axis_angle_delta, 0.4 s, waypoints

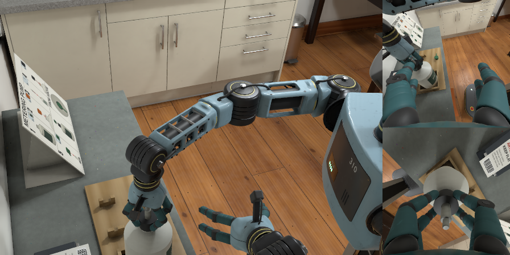R 572 14 235, 0 0 -100, 96 -29 0, 24, tips 19 -20 130, 19 20 130, -19 22 131, -19 -23 130. L 385 103 362, 22 -81 -54, -98 -18 -12, 112, tips 19 66 131, 19 -66 131, -19 -66 131, -19 66 131. Base. Camera 535 653 1092, -6 -75 -66, -100 3 6

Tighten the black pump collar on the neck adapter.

right position: -0.1 0.0 0.0; rotation: 0.00 0.00 -1.00 56.7; gripper: 0.9; thumb: 0.0 0.7 -0.2; index: 0.0 -1.1 -0.4; middle: 0.0 -1.5 -0.5; ring: 0.0 1.4 -0.4
left position: -0.1 0.0 0.0; rotation: 0.42 -0.91 0.01 0.1
base: 0.0 0.0 0.0
